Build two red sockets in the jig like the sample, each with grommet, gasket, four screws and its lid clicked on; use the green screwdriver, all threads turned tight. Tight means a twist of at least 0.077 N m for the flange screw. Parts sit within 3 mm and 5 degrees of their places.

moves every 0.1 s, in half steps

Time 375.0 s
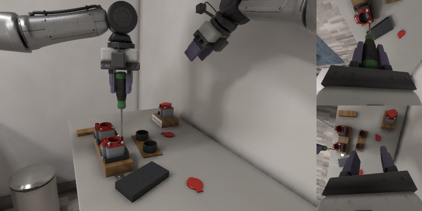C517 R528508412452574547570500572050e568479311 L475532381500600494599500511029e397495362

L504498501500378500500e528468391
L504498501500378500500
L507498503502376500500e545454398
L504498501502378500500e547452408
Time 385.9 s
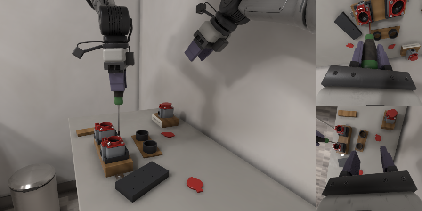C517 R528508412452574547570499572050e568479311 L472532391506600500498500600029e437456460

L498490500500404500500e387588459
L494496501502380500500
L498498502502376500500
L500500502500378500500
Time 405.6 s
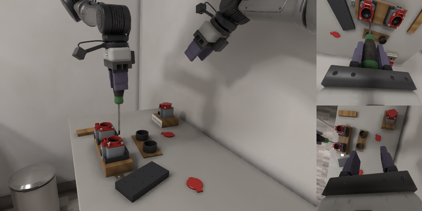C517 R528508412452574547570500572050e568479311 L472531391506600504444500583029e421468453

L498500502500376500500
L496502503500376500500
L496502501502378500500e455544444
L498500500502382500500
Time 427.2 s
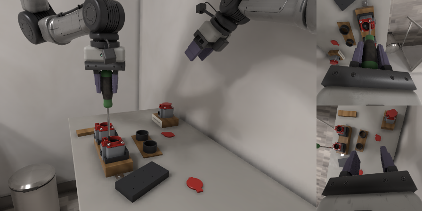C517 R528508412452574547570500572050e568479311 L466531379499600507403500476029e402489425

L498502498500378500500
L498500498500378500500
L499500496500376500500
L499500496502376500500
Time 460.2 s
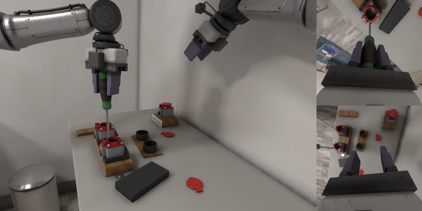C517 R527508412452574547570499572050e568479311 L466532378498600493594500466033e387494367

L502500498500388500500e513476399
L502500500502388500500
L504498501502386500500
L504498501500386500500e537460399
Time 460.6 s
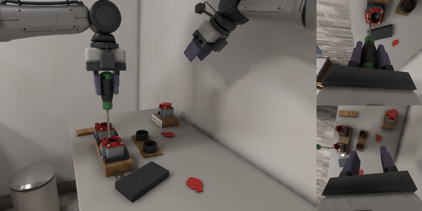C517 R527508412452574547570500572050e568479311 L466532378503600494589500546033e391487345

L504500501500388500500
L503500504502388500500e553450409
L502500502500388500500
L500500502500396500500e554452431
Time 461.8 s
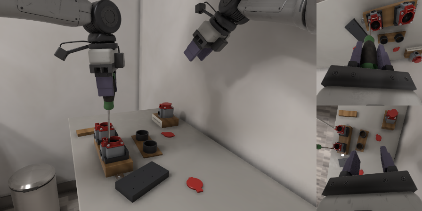C517 R527508412452574547570499572050e568479311 L467532378506600500497500600033e406473321

L500500500
hold
L500502500
L500508500500504500500
L500514500500512500500
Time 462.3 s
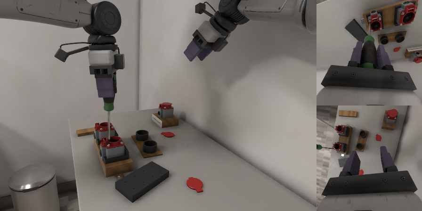C517 R527508412452574547570499572050e568479311 L467534377506600500499500600033e406474321

L500512500500534500500
L500504500500558500500e461532546
L500502500500570500500
L498502498500570498500
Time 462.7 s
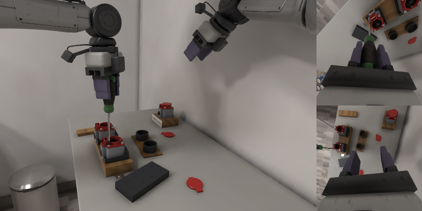C517 R527508412452574547570499572050e568479311 L467534377505600498539500592033e400479329

L498502498500552498500
L500500500500536500500
L502500500500498500500
hold
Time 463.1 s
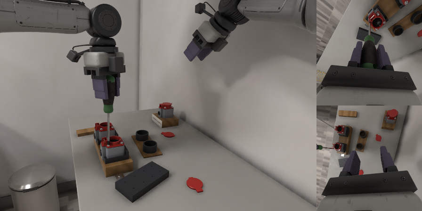C517 R527508412452574547570499572050e568479311 L467534377505600497550500587033e397482333

L498500498
hold
hold
L500500498500512500500
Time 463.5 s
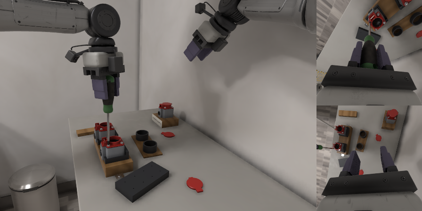C517 R527508412452574547570499572050e568479311 L466534377506600497550500587033e397481333

L500500498500522500500
L500500498498520500500
L500500500498514500500
hold
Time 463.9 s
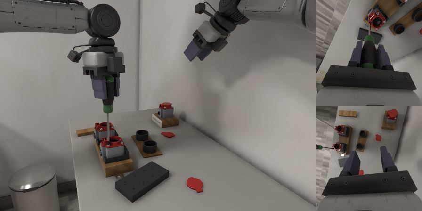C517 R527508412452574547570499572050e568479311 L466534377505600496556500583033e396482334

hold
hold
hold
L500502498
L499502496
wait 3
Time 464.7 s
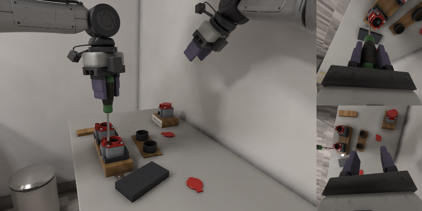C517 R527508412452574547570499572050e568479311 L466534377505600497556500583033e396482334

L500502498498538500500e483518535
L499502496498566500500
R498500500 L498502498498580500500e468532572
L498502498498578502500
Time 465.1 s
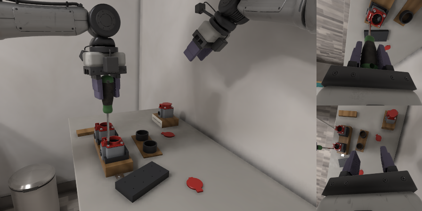C517 R527508412452574547570499572050e568479311 L466534377504600495585500553033e391486343

L498502498498576502500e477528572
L497500496498576500500
L498500498498576500500
L498500498498578500500
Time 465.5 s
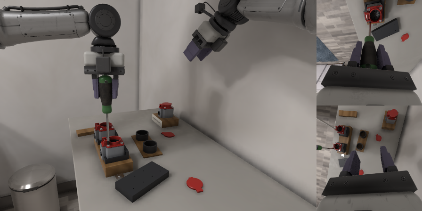C517 R527508412452574547570499572050e568479311 L466535377501600494599500512034e387491356

L498500498500578500500e491518572
L498500500500578500500
L498500502500576500500
L500500502500576500500
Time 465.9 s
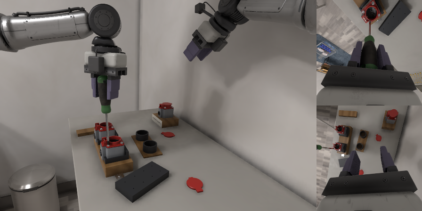C517 R527508412452574547570499572050e568479311 L465535377497600494590500456034e386494369

L500500500500578500500e501508573
L500500502500578500500
L501500504500576498500
L500500502498574498500
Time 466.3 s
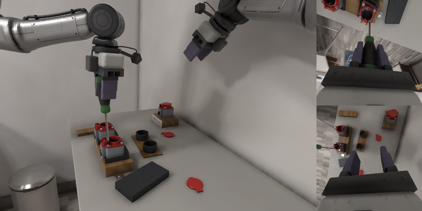C517 R527508412452574547570499572050e568479311 L465535377494600497555501416030e386495383

L500500500498572500500
L502500500500574500500
L502500500500576498500e512498565
L500500502498576498500
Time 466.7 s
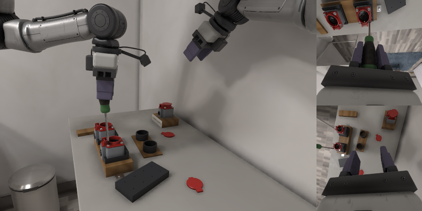C517 R527508412452574547570499572050e568479311 L465535377493600500509501400030e389495395

L500500502498578498500
L502500500500578498500
L500500500500480500500
hold
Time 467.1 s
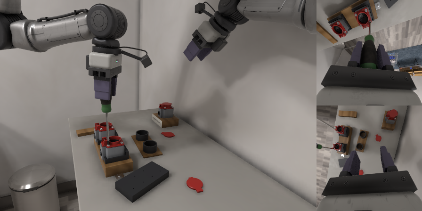C517 R527508412452574547570499572050e568479311 L465535378493600500499500400033e390495401

L498500498
hold
hold
R498500498 L500500498500510500500
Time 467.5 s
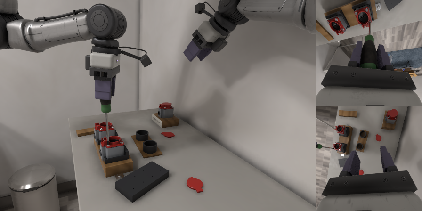C517 R527508412452574547570499572050e568479311 L465535378493600501499501400033e389495398

L502500500500520500500
hold
hold
hold
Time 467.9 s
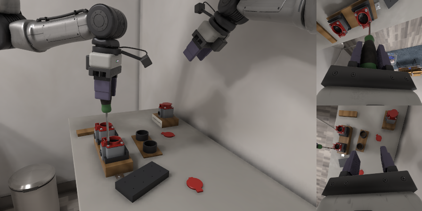C517 R527508412452574547570499572050e568479311 L465535378493600501490500400033e390495400

L500500500500528498500
L500500502498556498500
L502500502498572500500e521492560
L500500498502480500500
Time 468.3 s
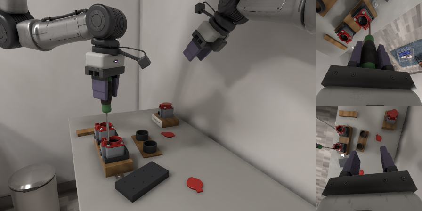C517 R527508412452574547570499572050e568479311 L465535378494600503460500408034e392494407

L500500498502450500500
L495500495
hold
hold
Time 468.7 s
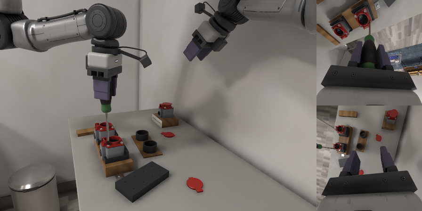C517 R527508412452574547570499572050e568479311 L465535378494600502483501402033e390495402

R498500498 L500500500498510500500
L502500502496520501500
L503500504498516500500
hold
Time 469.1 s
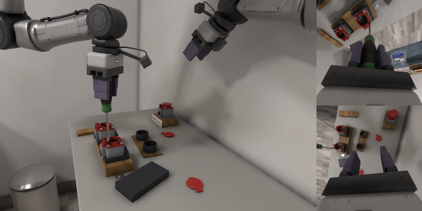C517 R526508412452574547570499572050e567479311 L465535378494600502473500404033e391494404

hold
hold
L500500502500530500500
L500500502500558500500
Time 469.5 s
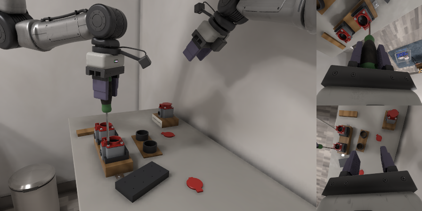C517 R526508412452574547570499572050e567479311 L465535378494600503461500408033e392494406

L502500502498572500500
L500500500500490500500
hold
L497500496502482500500
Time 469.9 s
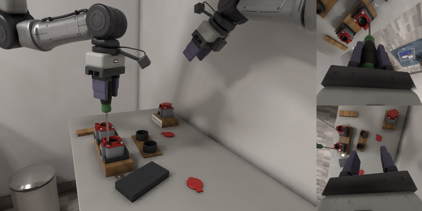C517 R526508411452574547570500572050e568479311 L465535378494600503460500408033e392494407

hold
L498500502500500500500
R498500498
L500500500500508500500
